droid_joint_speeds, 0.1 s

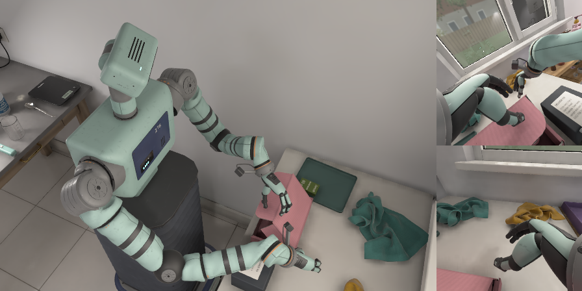R joints 46 11 -31 66 45 -60 82, 603 16 100, 1 64 -76, 96 -21 -17, 45, tips 13 11 104, 18 69 105, 3 68 105. L joints 23 14 -18 123 50 -98 64, 461 66 213, 13 -40 -91, -97 15 -20, 45, tips 12 -10 104, 18 -68 105, 3 -68 105. Torso joints 303. Base. Camera 614 -583 1251, -31 59 -75, 90 44 -3

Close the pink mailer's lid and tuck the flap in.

[0.09, -0.01, -0.18, -0.18, -0.03, 0.19, 0.06, 0.44, 0.000, 0.000, 0.000, 0.000, 0.000, 0.000, 0.000, 0.000, 0.000, -0.01, 0.00, -0.01, -0.02, -0.03, 0.05, -0.02, 0.44, 0.000, 0.000, 0.000, 0.000, 0.000, 0.000, 0.000, 0.000, 0.000, 0.001, 0.000, 0.000, 0.00]
